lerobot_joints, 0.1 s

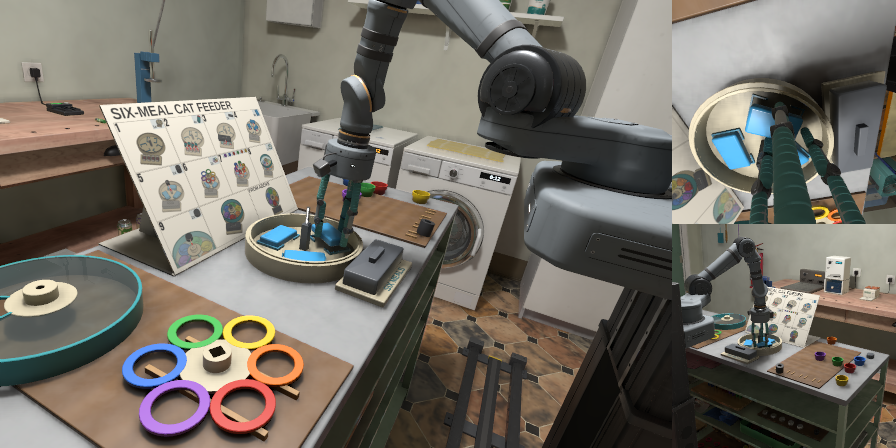R joints -26 52 47 121 11 11 19, 500 -61 50, 5 2 -100, -87 -48 -5, 56. Torso joints 879. Base. Camera 212 685 409, 33 -86 -39, -90 -41 13
{"j1.pos": -26.3, "j2.pos": 51.9, "j3.pos": 47.0, "j4.pos": 121.3, "j5.pos": 10.8, "j6.pos": 11.4, "j7.pos": 19.2, "grip.pos": 43, "t1.pos": 878.5, "forward.pos": 0.0, "left.pos": 0.0, "turn_left.pos": 0.0}

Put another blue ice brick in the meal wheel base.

{"j1.pos": -34.9, "j2.pos": 65.2, "j3.pos": 49.9, "j4.pos": 118.1, "j5.pos": 28.6, "j6.pos": 10.9, "j7.pos": -2.6, "grip.pos": 40, "t1.pos": 878.6, "forward.pos": 0.0, "left.pos": -0.2, "turn_left.pos": 0.0}
